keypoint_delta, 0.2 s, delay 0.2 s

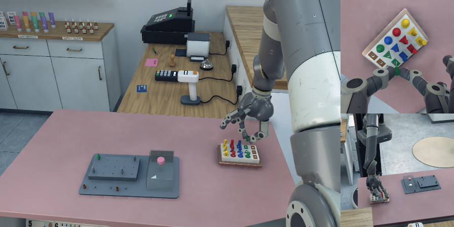R 291 610 794, -5 100 6, -62 -7 78, 5, tips 0 -16 176, 30 95 176, 0 12 178, -30 95 176. Base. Camera 697, 1 55 84, 100 -1 0

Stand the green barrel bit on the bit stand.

R500503500496499504502499497t500508497i500500500m500489495r500501500
